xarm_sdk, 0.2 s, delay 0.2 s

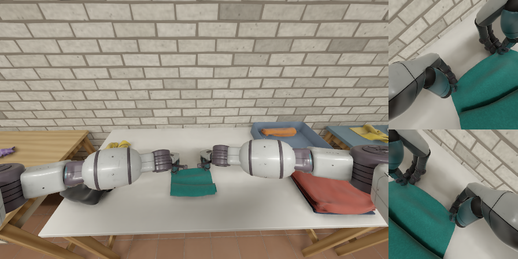R 681 -68 822, -1 0 -100, 97 24 -1, 0, tips 22 52 151, 29 73 154, 5 69 153. L 660 109 821, -2 0 -100, -100 4 2, 0, tips 22 -52 151, 30 -71 154, 6 -68 153. Base. Head 0 38. Camera 176 0 1501, 79 0 -62, 0 -100 0
right.set_servo_cartesian([681.1, -68.3, 821.5, -179.3, -0.3, 104.1])
right.set_gripper_position(0)
right.move_thumb(21.6, 52.0, 151.4)
right.move_index(28.8, 72.9, 154.1)
right.move_middle(5.3, 68.7, 153.2)
left.set_servo_cartesian([660.0, 109.1, 820.8, 178.9, -0.3, -92.3])
left.set_gripper_position(0)
left.move_thumb(22.2, -51.7, 151.4)
left.move_index(29.9, -71.5, 154.2)
left.move_middle(6.0, -68.0, 153.3)
base.move(0.0, 0.0, 0.0)
head.move(-0.1, 38.0)

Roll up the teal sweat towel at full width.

right.set_servo_cartesian([671.8, -68.2, 849.7, -180.7, -0.5, 103.9])
right.move_thumb(25.3, 77.2, 140.0)
right.move_index(28.8, 53.5, 146.5)
right.move_middle(6.3, 61.1, 149.6)
left.set_servo_cartesian([654.1, 109.2, 839.2, 180.6, -0.2, -92.7])
left.move_thumb(24.8, -77.4, 140.0)
left.move_index(29.1, -51.3, 146.0)
left.move_middle(6.1, -60.6, 149.9)
base.move(0.1, -0.1, 0.0)
